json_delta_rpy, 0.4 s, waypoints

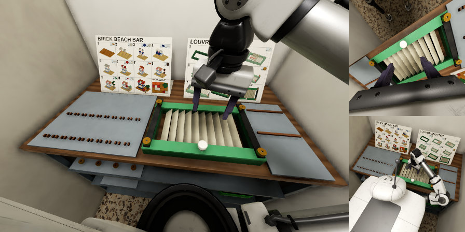R 499 -24 1021, 1 0 -100, 19 98 0, 70. Base. Camera 249 18 1240, 68 16 -72, 22 -97 0

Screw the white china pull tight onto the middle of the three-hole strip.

{"done": true}
